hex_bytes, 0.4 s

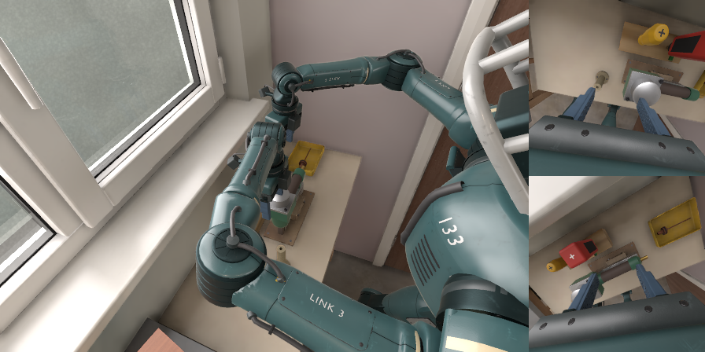R 15 558 682, -8 100 4, 61 2 79, 66. L -17 588 489, 0 100 0, 40 -1 92, 74. Base. Camera 817, -5 71 70, 100 7 0

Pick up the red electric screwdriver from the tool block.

9ED4F67EF83C8C15316727643BB7A1800800800533800800800
